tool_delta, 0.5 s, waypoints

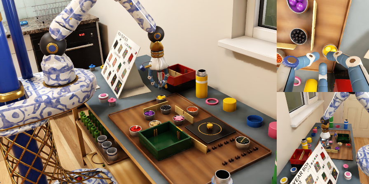R 52 608 1325, 1 100 -1, -9 1 100, 18, tips 0 -17 147, 15 9 147, -15 9 146. Base. Camera 725, -4 43 90, 100 8 0

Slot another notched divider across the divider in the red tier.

R577436519500501455500t500500500i500500500m500500500 B500500500
